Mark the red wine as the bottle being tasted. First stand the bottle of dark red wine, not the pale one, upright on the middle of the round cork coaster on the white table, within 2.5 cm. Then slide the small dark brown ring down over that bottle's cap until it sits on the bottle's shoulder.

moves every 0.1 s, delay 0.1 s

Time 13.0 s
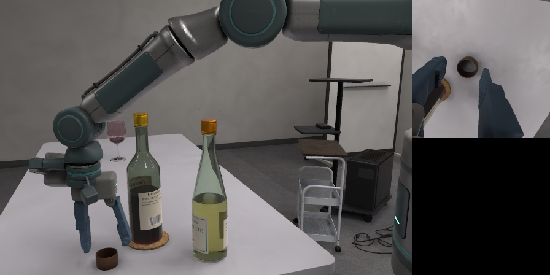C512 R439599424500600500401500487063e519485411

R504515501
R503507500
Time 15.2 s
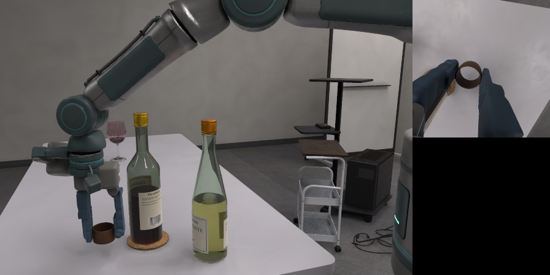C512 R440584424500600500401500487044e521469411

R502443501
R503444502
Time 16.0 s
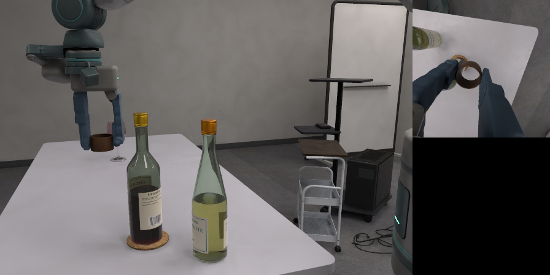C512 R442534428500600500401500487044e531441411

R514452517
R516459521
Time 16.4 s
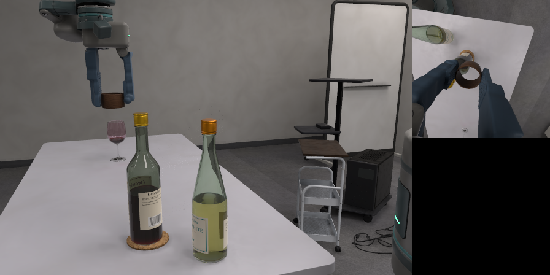C512 R449520438500600500401500487044e539431415

R524493533
R524501533
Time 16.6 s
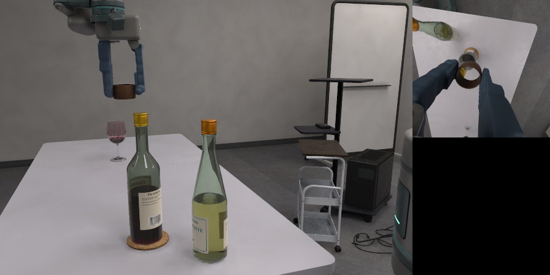C512 R453518443500600500401500487044e542427418

R518510524
R510513513
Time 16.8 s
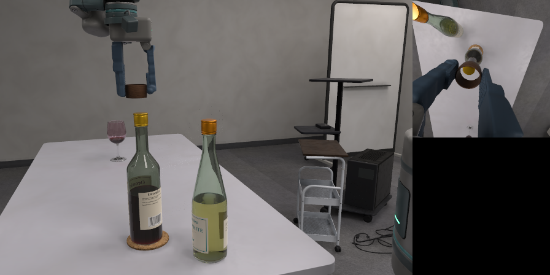C512 R457521450500600500401500487044e544426421

R504509504
R502502501
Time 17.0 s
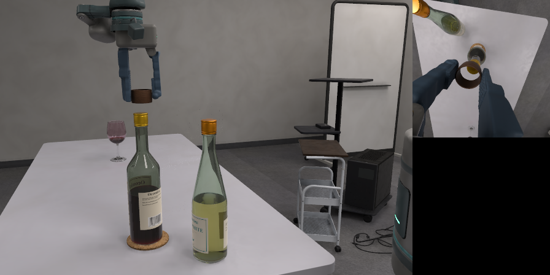C512 R458523450500600500401500487044e543426421

hold
hold
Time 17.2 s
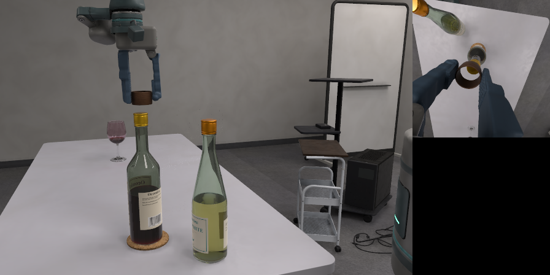C512 R458523450500600500401500487044e544426421

R500504500
R498510499
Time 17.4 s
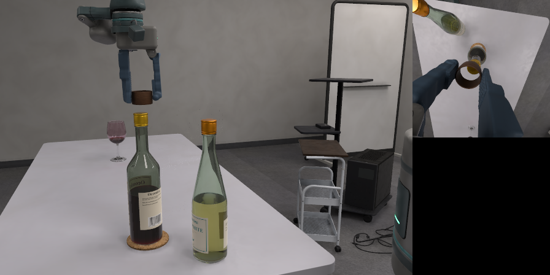C512 R457525450500600500401500487044e543427421

R498513499
R500513499
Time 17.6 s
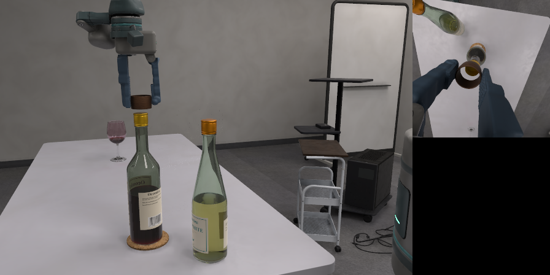C512 R457527450500600500401500487044e542428422

R501516500
R501520500
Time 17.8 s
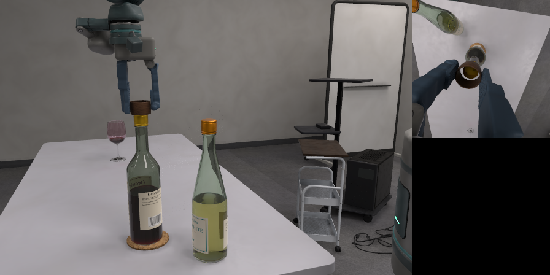C512 R457531450500600500401500487044e541430422

R502524500
R502526500
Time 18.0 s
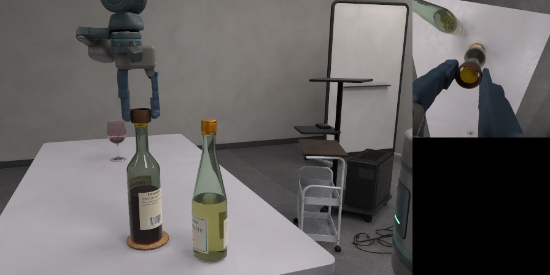C512 R457538450500600500401500487044e540432422

R501527500
R501526500
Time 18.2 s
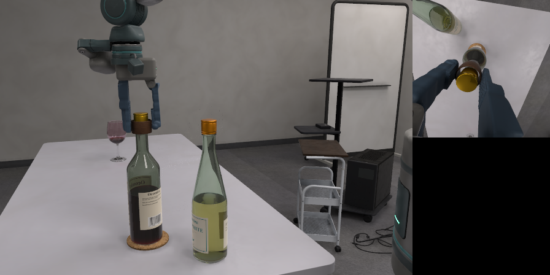C512 R457542450500600500401500487044e538434423

R501523500
R501518500
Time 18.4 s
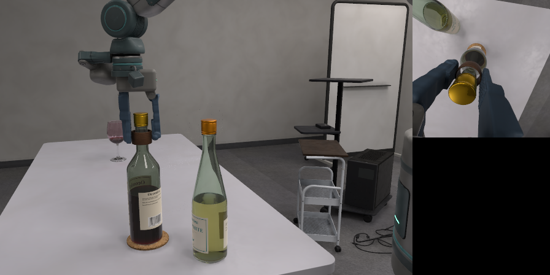C512 R457549450500600500401500487044e537437423

R502514500
R502510500
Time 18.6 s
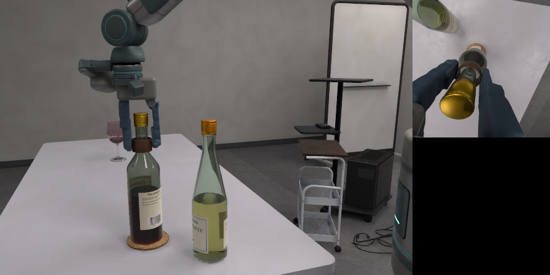C512 R457552450500600500401500487044e536438424

hold
hold
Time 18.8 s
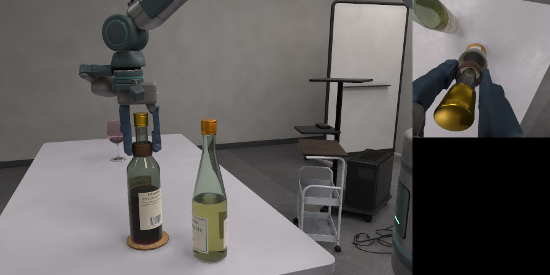C512 R457552450500600500401500487044e535439424

R501501500500500500519
hold
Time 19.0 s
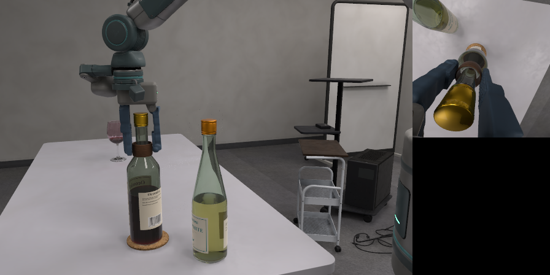C512 R457552450500600500401500487045e535439424

hold
hold
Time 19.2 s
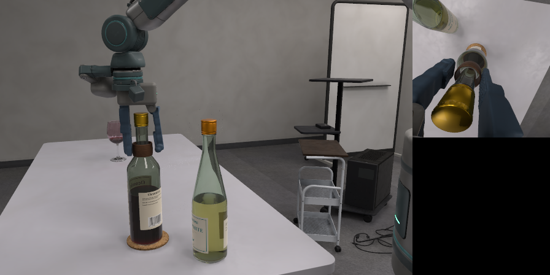C512 R457553450500600500401500487063e535439424

R502497500
R500491500
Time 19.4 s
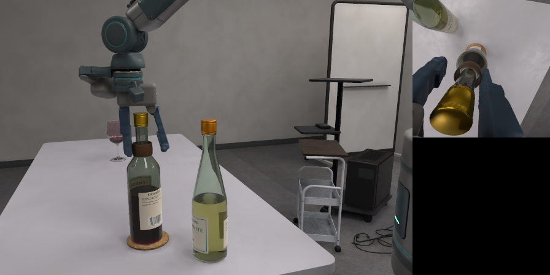C512 R457553450500600500401500487063e535439424

R498483500
R498470500
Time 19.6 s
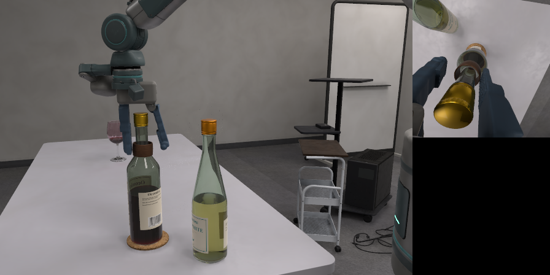C512 R456548450500600500401500487063e536438423

R501457499500500500513
R502447499
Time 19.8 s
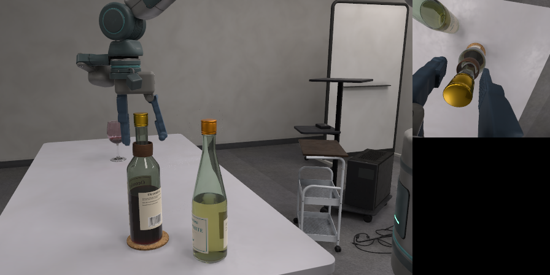C512 R456541450500600500401500487063e538434423

R502444500500500500524
R501445500
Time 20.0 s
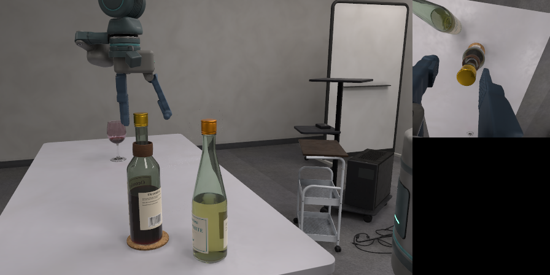C512 R456526450500600500401500487087e541430422

R501448500
R502459500
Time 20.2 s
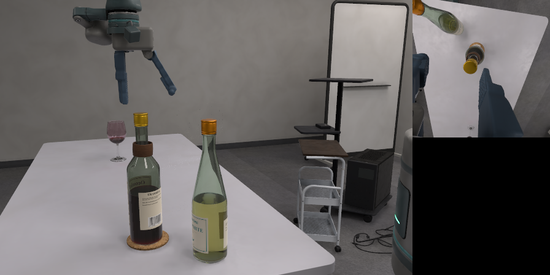C512 R456516450500600500401500487087e543427421

R502472500
R502486500
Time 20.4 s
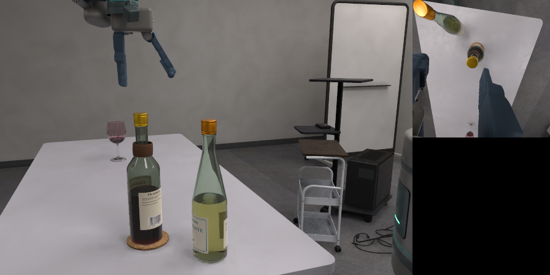C512 R456511450500600500401500487087e544425420

hold
hold
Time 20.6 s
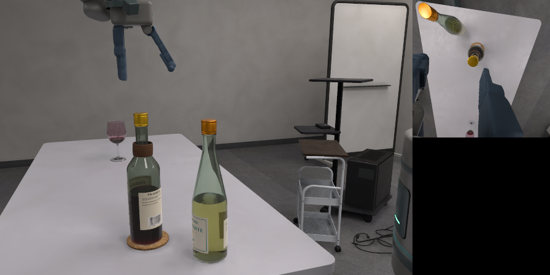C512 R456511450500600500401500487087e545425420

hold
hold
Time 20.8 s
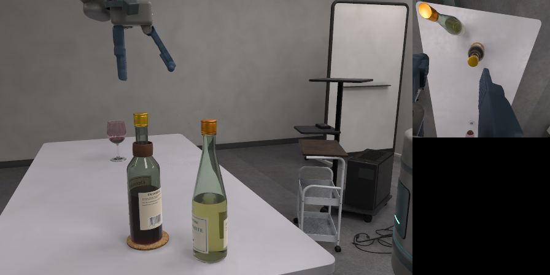C512 R456511450500600500401500487087e545425420

hold
R501499500
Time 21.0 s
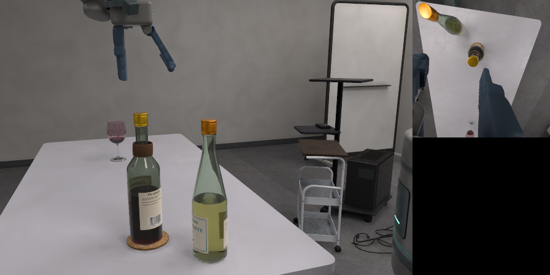C512 R456511450500600500401500487087e545425420

hold
hold
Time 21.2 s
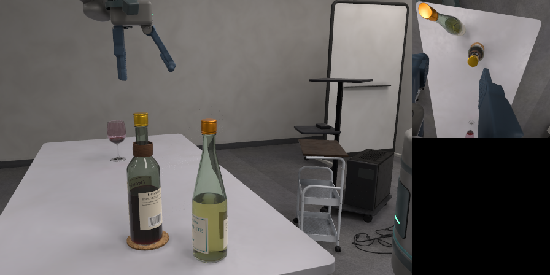C512 R456511450500600500401500487087e544425420

hold
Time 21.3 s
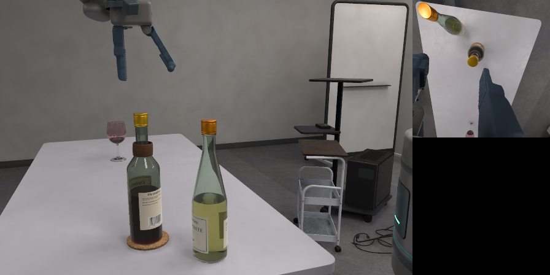C512 R456511450500600500401500487087e544425420

R502499500
done
